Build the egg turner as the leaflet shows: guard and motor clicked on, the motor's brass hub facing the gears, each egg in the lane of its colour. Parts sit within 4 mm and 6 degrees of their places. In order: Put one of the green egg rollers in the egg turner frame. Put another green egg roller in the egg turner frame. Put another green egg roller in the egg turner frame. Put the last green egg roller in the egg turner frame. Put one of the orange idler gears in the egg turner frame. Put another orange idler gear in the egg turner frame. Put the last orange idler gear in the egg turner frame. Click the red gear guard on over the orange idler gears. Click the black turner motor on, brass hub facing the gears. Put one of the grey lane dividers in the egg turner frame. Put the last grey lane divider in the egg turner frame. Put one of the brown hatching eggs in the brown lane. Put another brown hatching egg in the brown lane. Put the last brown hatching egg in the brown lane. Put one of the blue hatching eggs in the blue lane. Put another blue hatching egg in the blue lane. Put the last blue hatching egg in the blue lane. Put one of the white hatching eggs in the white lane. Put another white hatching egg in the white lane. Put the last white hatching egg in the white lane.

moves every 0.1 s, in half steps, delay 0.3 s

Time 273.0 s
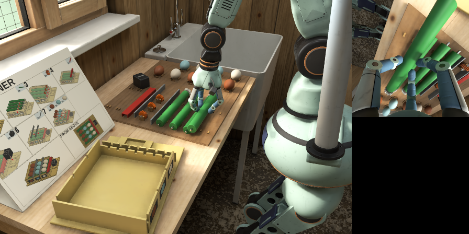C533 R523641485491600503408491539029t500473646i516513644m484513644e565500479

R422496426505496521500
R422496426505496521500
R424496428505496521500
R424496428507496522500
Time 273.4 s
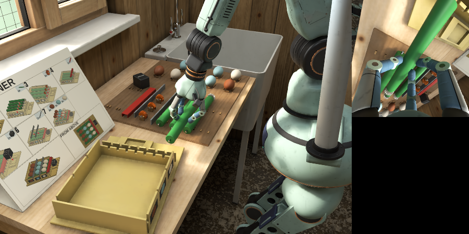C533 R505640470477597508410475535029t500473646i515513644m484513644e560501472

R424494428507496522500
R422494428505496521500
R421494430505496521500
R421494430507494522500
